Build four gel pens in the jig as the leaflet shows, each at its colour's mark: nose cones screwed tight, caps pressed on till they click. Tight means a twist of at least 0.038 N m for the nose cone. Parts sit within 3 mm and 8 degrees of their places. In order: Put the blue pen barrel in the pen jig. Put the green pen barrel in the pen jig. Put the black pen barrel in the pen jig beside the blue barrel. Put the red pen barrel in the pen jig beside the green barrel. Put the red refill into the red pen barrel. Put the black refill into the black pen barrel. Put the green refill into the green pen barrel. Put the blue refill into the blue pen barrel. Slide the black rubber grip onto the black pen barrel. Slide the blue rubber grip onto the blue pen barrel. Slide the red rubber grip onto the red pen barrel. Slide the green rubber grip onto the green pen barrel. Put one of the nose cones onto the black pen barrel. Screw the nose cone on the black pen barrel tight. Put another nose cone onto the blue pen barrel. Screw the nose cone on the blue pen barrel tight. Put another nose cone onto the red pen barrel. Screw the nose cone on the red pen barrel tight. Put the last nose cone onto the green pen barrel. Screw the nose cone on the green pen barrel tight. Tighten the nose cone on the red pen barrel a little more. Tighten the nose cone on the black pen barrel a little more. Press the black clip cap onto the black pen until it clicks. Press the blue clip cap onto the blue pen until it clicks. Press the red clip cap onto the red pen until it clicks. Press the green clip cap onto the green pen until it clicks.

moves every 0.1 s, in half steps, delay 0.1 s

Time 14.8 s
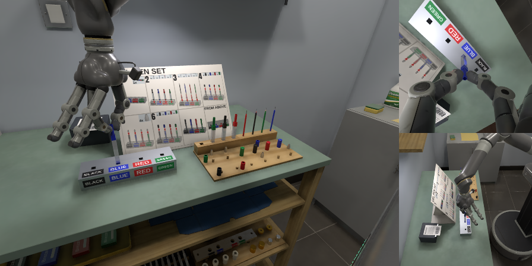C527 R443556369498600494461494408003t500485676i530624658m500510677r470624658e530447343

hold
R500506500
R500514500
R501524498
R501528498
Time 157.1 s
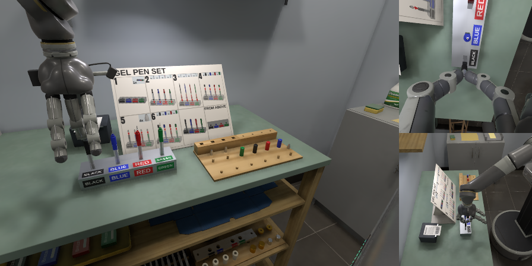C527 R428557362500600501541502409001t500484676i530625657m500508676r470625657e479437293

hold
R500500500500502500500t500501500m500498499
Rm500499500
Rt500499500m500501500
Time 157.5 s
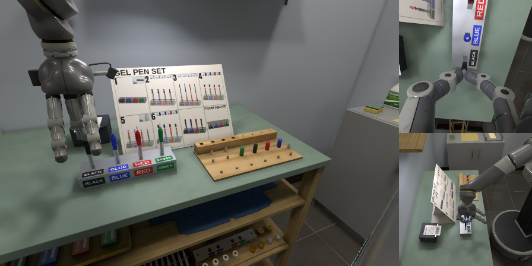C527 R428557362500600501541502409002t500484676i530625657m500509676r470625657e478437293

Rt500499500m500501500
Rt500497499m500502499
Rt500496500m500503500
Rt500494500m500508501
Rt500497500m500508502
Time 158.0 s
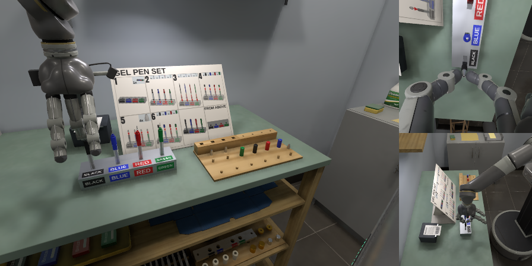C527 R428557362500600501541501409008t500481676i530625657m500511676r470625657e478437293

hold
Rm500503501
Rm500502500
hold
R500500500500496500500m500501500
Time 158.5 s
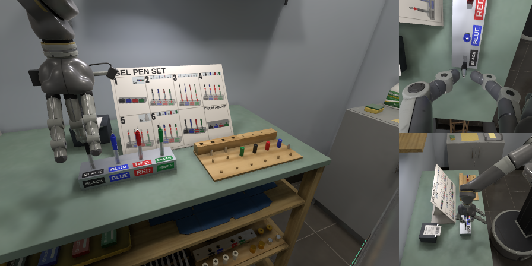C527 R428557362500600501541501409019t500478676i530625657m500519678r470625657e478437293

R500502500496476498500e494510499
R499504502495448497500
R499506502494422494500
R500504504492404493500
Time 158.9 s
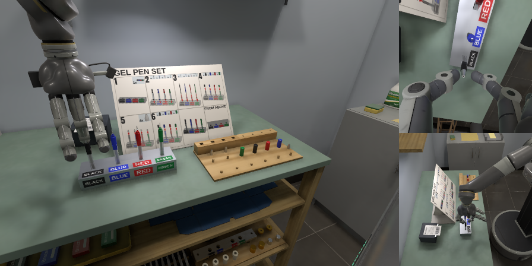C527 R428558362501600500558499419019t500478676i530625657m500520678r470625657e478438294

R501504503493398492500
R499504502498396492500
R498504499498396495500
R498500499498396499500
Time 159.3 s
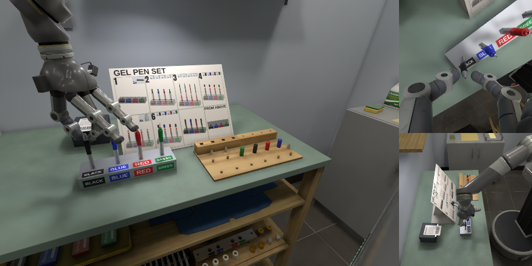C527 R428559362508600499598492483020t500478676i530625657m500520678r470625657e480440300

R500500500500396500500
R503500499500396500500
R501498498500396500500
R501498498500396500500
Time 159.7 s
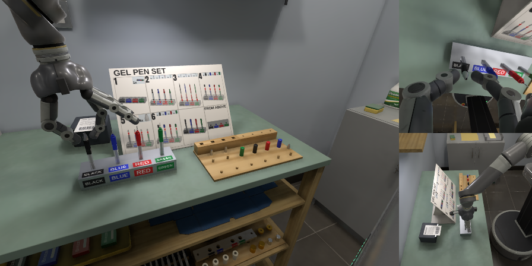C527 R428559362507600505580491560020t500478676i530625657m500520678r470625657e484437302

R500498500499396502500
R502500501499398502500
R502500501500398500500
R503500499500396500500
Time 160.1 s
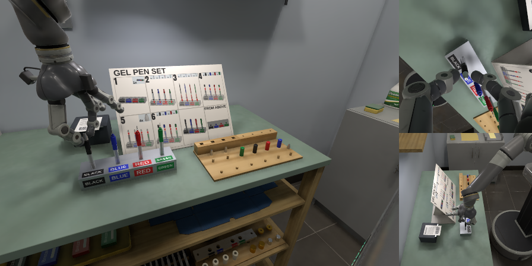C527 R428559362501600509512491599020t500478676i530625657m500520678r470625657e491432307

R500500500500398500500e541496541
R502500501500400500500
R502500501498402499500
R500500500498402499500
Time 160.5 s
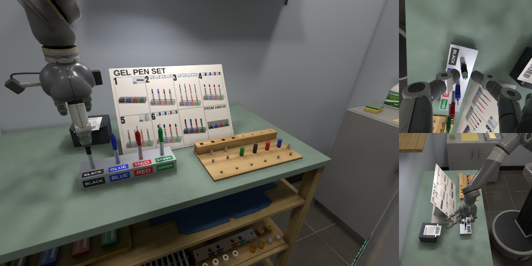C527 R428559362495600508437491577020t500478676i530625657m500520678r470625657e499431315

R500500500499402502500
R502500501499404502500
R502500501498406499500
R499500502498406499500
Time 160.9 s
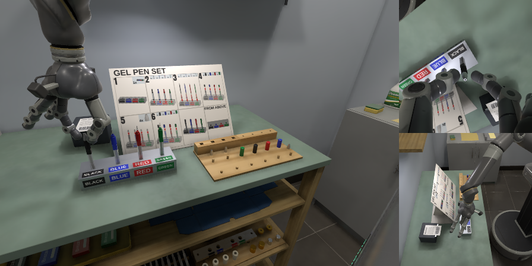C527 R428559362491600502403491521020t500478676i530625657m500520678r470625657e506434323

R499502502500406500500
R502500501500408500500
R500500500500410500500
R497500501500410500500
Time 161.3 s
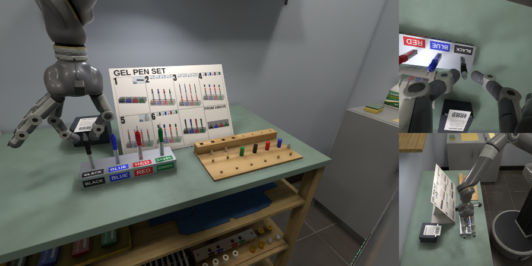C527 R428559362493600495418491443020t500478676i530625657m500520678r470625657e510439330

R500502500500408500500e510536528
R500502500500404500500e522554542
R502500501500400500500e527566547
R499498502500410500500e515552531
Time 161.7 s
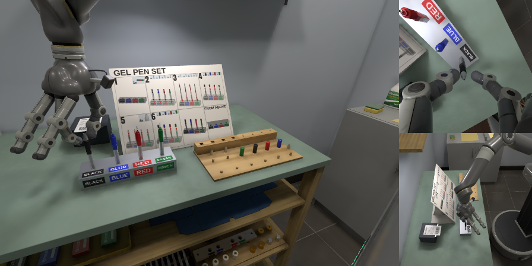C527 R428559362497600492467491406020t500478676i530625657m500520678r470625657e513447336

R497500501500428500500
R498500499500456500500
R499500497501484498500
R502500501
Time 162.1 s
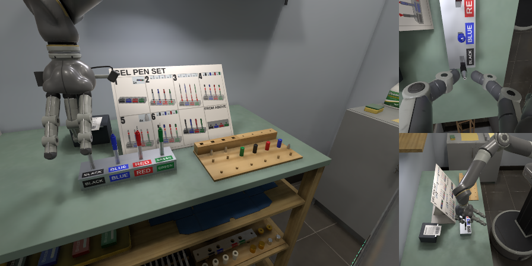C527 R428559362502600491530491405020t500478676i530625657m500520678r470625657e514455340

R500500500
hold
hold
Rt500504500m500496500
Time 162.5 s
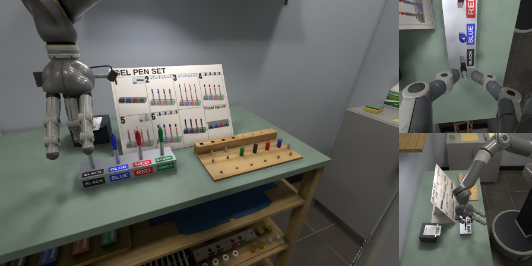C527 R428559362503600492531491405020t500478676i530625657m500520678r470625657e514454340

Rt500506500m500488498
Rt500505500m500488498
Rm500490498
Rt500503500m500490497
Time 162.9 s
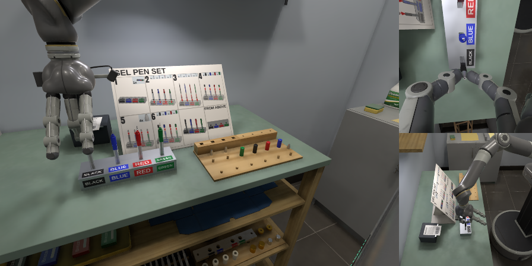C527 R428559362503600492531491405008t500481676i530625657m500512677r470625657e514454340

Rt500505499m500486495
Rt500508498m500485493
Rt500510497m500484492
Rt500513496m500484492
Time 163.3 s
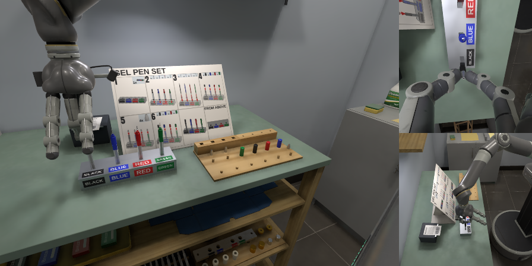C527 R428559362503600492531491405005t500480677i530625657m500509677r470625657e514454340

Rt500515494
hold
hold
R500502500500526500500
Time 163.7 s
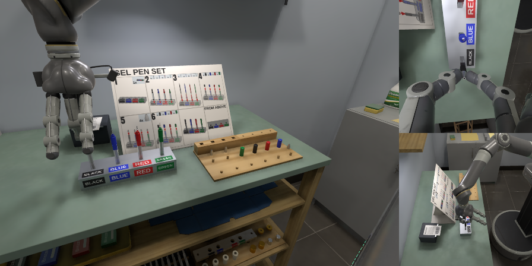C527 R428559362503600492531491405005t500482677i530625657m500510677r470625657e514454340

R501502498500556500500
R501500498500578500500e501470487
R501502498500592500500e483446465
R499502497500600500500e469434449
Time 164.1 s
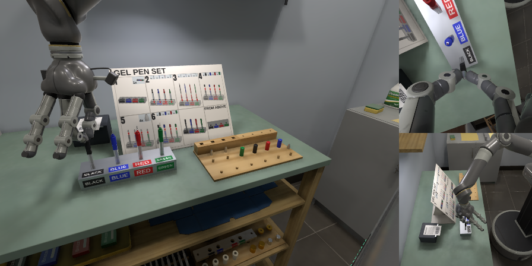C527 R428559362499600491485491402005t500482676i530625657m500510677r470625657e514451339

R499502497499604502500e460434439
R500502500499604502500e454442431
R501500503500600500500e457458437
R499500502500600500500
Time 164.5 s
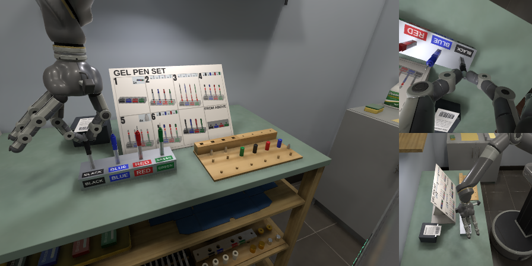C527 R428559362493600494419491442005t500482676i530625657m500510677r470625657e505437325

R499500502500600500500
R502502501501598498500
R500502500501598498500
R498502499500600500500
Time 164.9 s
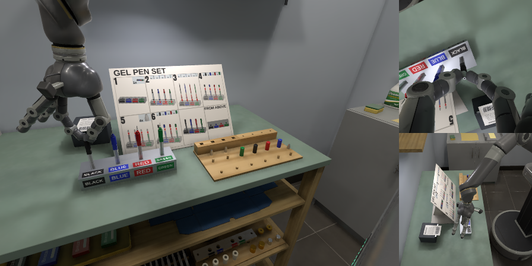C527 R428559363492600501402492515005t500482676i530625657m500510677r470625657e499432316

R501502503502600501500
R502500501500600500500
R500500500500602500500
R500502500501604498500
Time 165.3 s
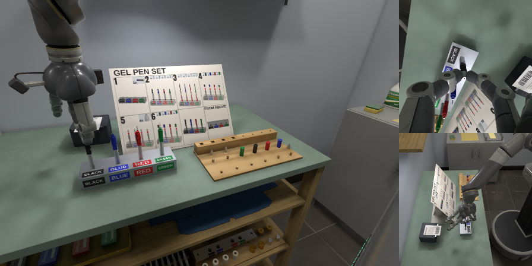C527 R428559363494600506441491580005t500482676i530625657m500510677r470625657e492431307

R502502501501604498500
R502502501500604500500
R502502501500604500500
R500502500501604498500
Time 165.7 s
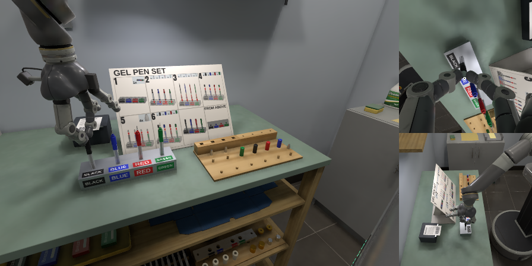C527 R428559363501600508518492598005t500482676i530625657m500510677r470625657e484434298

R501502498501604498500
R501502498500602500500
R503502499500604500500
R503502499500604500500
